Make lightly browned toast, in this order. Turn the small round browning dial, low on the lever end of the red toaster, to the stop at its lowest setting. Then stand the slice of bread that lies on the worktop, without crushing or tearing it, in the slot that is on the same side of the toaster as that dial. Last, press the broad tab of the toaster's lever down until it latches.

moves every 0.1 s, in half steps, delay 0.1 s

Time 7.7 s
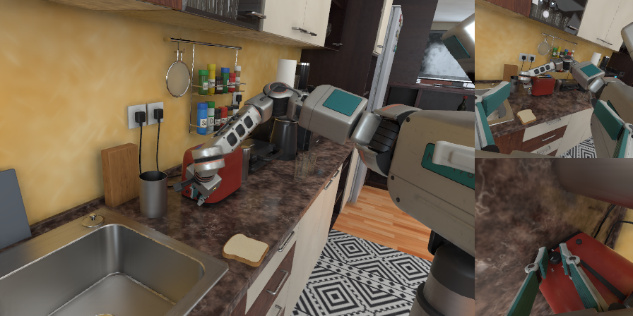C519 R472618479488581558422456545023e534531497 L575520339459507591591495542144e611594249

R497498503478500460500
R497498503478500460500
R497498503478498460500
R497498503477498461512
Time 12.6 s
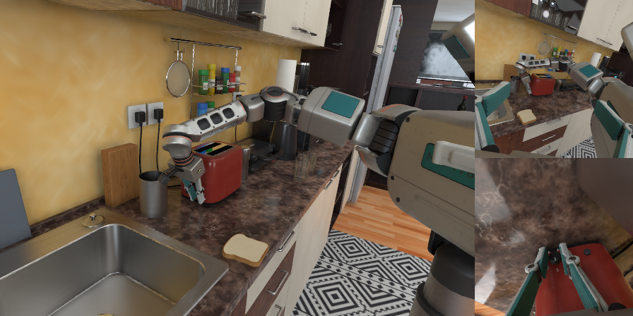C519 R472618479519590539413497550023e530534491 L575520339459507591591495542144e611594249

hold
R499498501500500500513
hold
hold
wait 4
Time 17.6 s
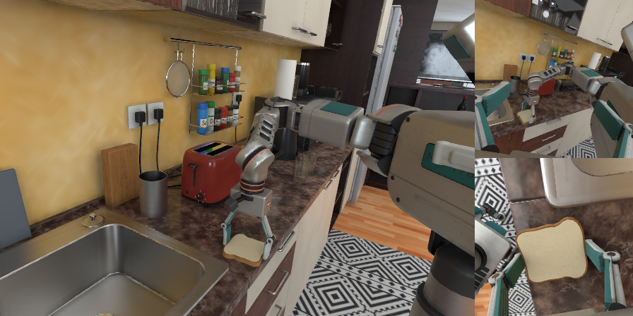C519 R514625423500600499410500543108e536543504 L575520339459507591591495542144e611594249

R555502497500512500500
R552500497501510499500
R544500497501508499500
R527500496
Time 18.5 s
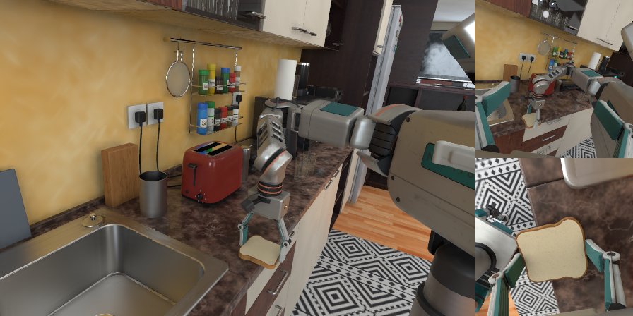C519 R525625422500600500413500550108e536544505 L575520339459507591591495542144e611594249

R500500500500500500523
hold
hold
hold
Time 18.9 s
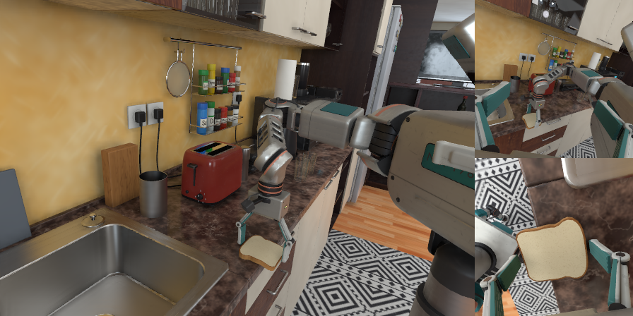C519 R525625422500600500413500550131e536544505 L575520339459507591591495542144e611594249

hold
hold
R500490500
R503470500501498501500
R506458497506498509492
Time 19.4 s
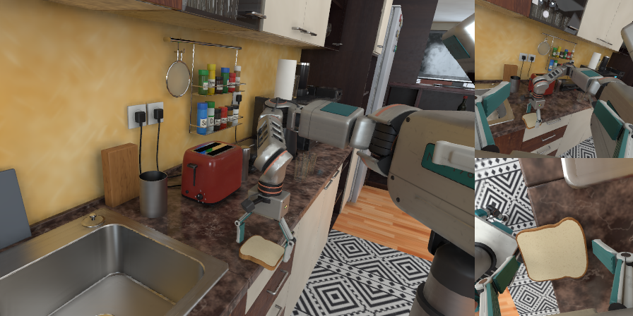C519 R525624422500600500413500550131e536544505 L575520339459507591591495542144e611594249

R513462493512496519500
R519476490519496529484
R523492486525494537500
R522502482526496541490
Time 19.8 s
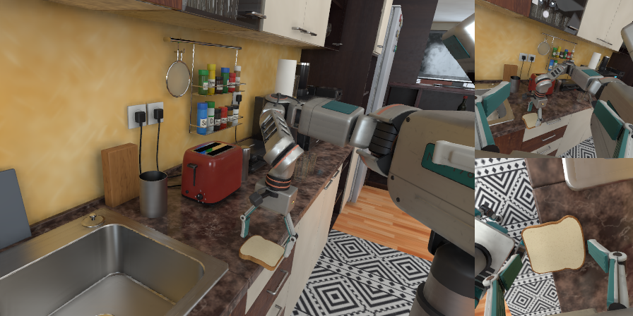C519 R527619421489599507413487548115e533538498 L575520339459507591591495542144e611594249

R519508479526498544500
R519512476525500543490
R517512475525502543500
R517514475525504543488
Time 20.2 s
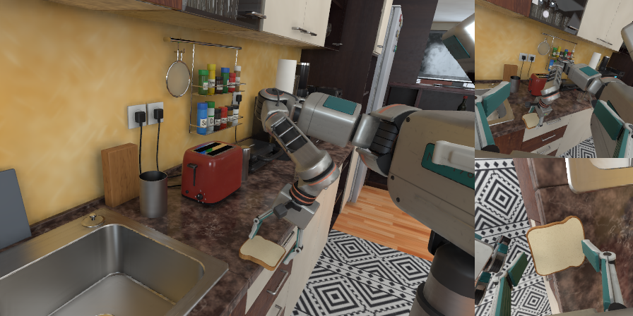C519 R530620418468593519418463543095e527534483 L575520339459507591591495542144e611594249

R516514473523508544500e489472305
R519516476523512544491e505476295
R523518481523516541500e523482294
R527520491522520537500e534500314
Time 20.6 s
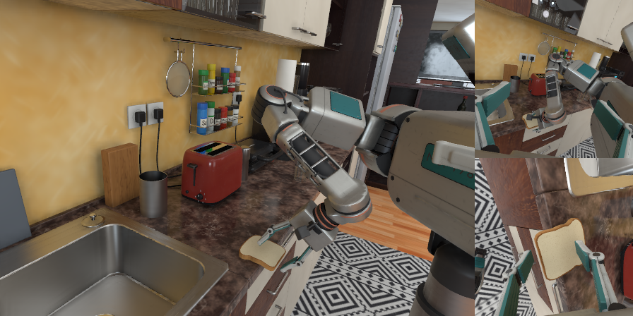C519 R533623414447578533432438540075e524530452 L575520339459507591591495542144e611594249

R531518501521524533500
R531516506517524526500
R532512510512520519500
R524508510507514510500e516518454
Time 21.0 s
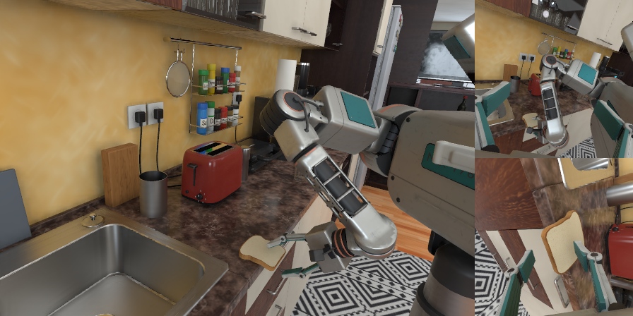C519 R539626414438561550453421538075e531533422 L575520339459507591591495542144e611594249

R515504507504508504500
hold
hold
hold
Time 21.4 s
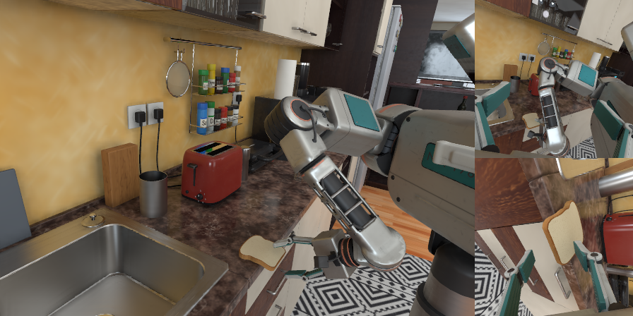C519 R541627415439557554457418539075e532533419 L575520339459507591591495542144e611594249

hold
R487500507
R474500514500502500500
R460500522
R454502527
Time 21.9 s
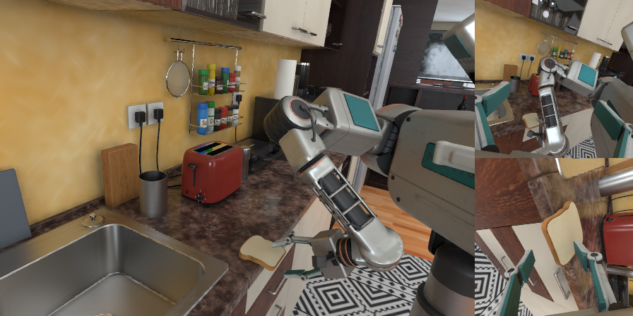C519 R540627415439558555457418539075e531533421 L575520339459507591591495542144e611594249

R457500525
R464500521500500500487
R480496508
R494494500500500500470
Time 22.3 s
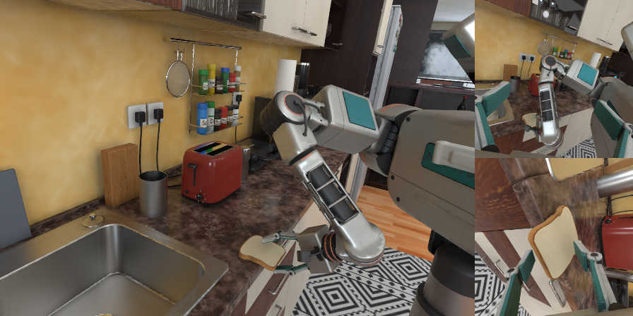C519 R532627420440557555458418539074e529531428 L575520339459507591591495542144e611594249

R506490492
R512488489500500500481
R513486487
R512488489500500500492
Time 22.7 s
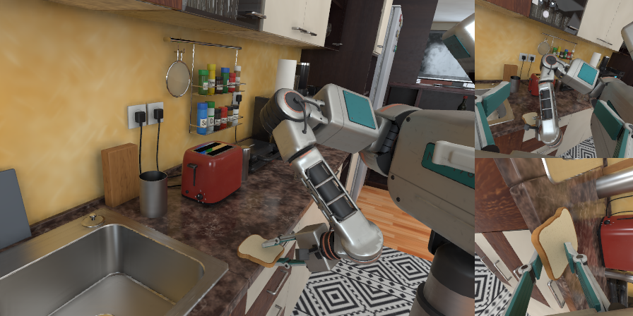C519 R533625419440558555458418539030e530529426 L575520339459507591591495542144e611594249

R509490492
R506492494
R504496496
hold
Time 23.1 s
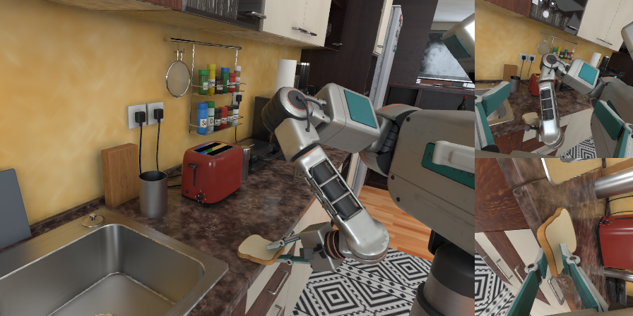C519 R534624417440558555458418539024e530529425 L575520339459507591591495542144e611594249

hold
R500500500500500500488
hold
hold
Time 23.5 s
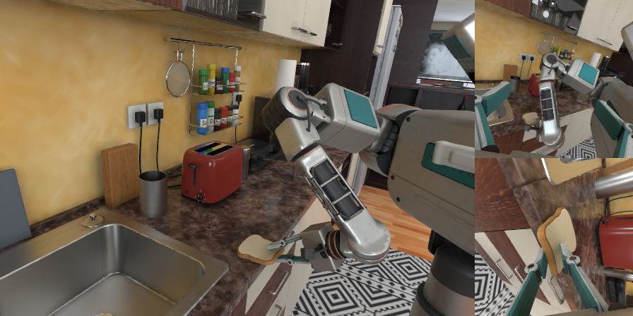C519 R535624417440558555458418539024e530529425 L575520339459507591591495542144e611594249

hold
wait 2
R500480500
R499458501
R489432503493498496500
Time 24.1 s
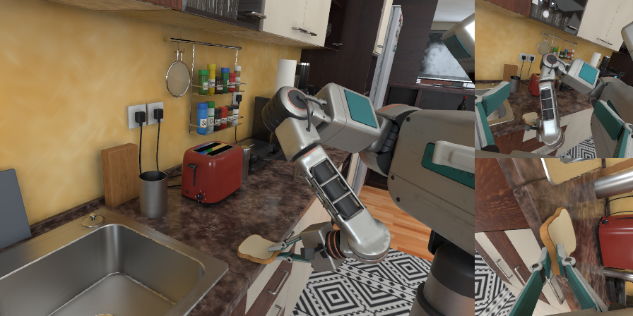C519 R534622417440558555458418539012e531526426 L575520339459507591591495542144e611594249

R477416508485498490500
R462410512475496483500e493418657
R453412518466494477500
R449412527464494474500
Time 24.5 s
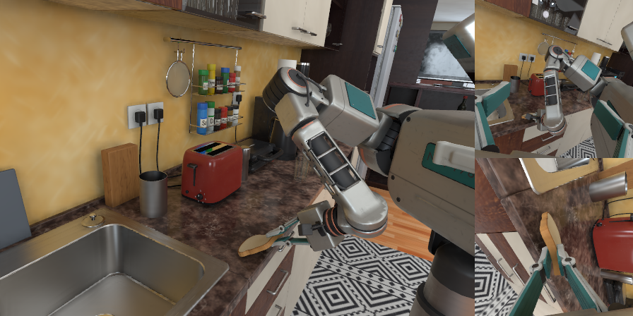C519 R530609418443566548452425546012e530513448 L575520339459507591591495542144e611594250

R450408537462492472500
R454402550462492472500
R461398563464490474500
R468396576468490475500
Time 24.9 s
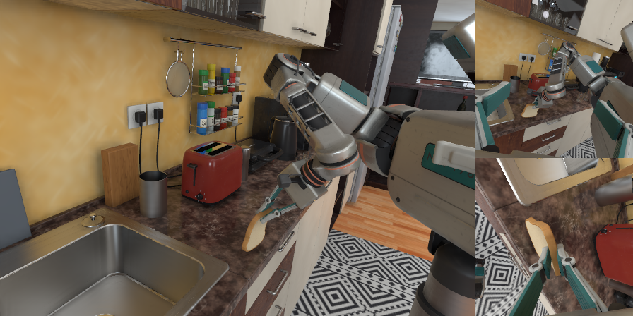C519 R522593425454583530439446557012e537508487 L575520339459507591591495542144e611594249

R472398586472490477500
R477404594478490480500
R481410602483490483500
R483414609489492483500
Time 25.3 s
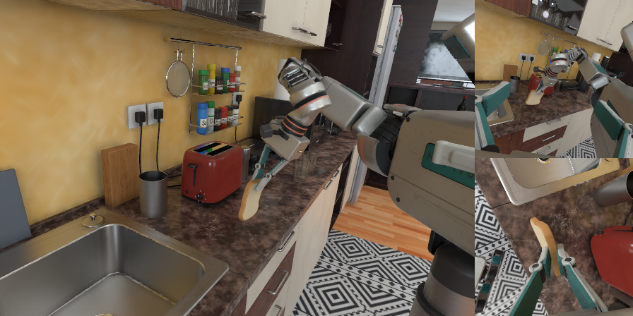C519 R517577439464592513429464561012e555513517 L575520339459507591591495542144e611594249

R483420611495492486500
R480428617499494487500
R478436621504494490500
R474442625510494490500
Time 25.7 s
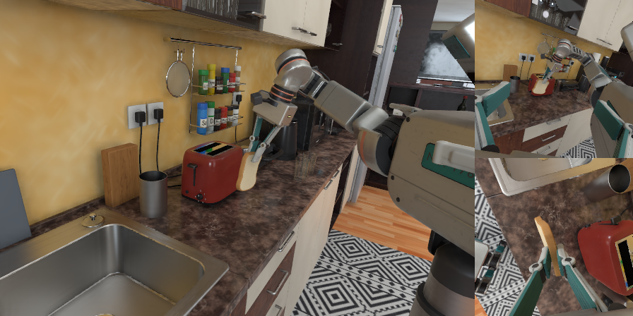C519 R515565455471595507424472559012e565517528 L575520339459507591591495542144e611594249

R468448628514496492500e533518526
R460456628519498493500e520518517
R453466629523498495500
R444474629526498498500
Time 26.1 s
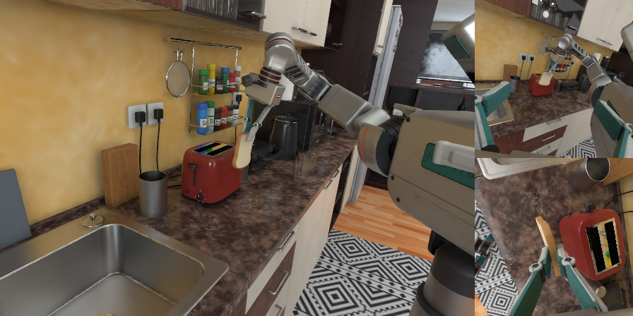C519 R510556476475596511421473555012e572522534 L575520339459507591591495542144e611594249

R438482626530500499500
R436488618531500501500
R437494602530502502500
R446498580524502502500
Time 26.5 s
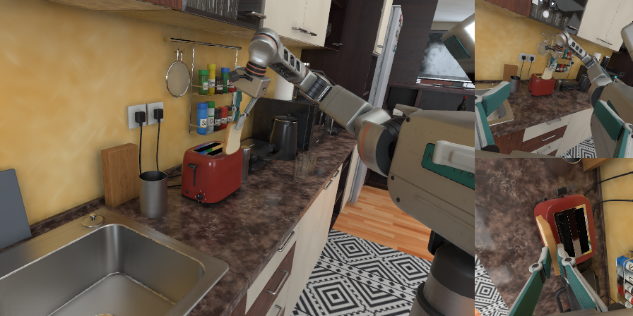C519 R499552499476594524419467549012e574521534 L575520339459507591591495542144e611594249

R458500557518502502500
R474500533513500502500
R487500518
hold
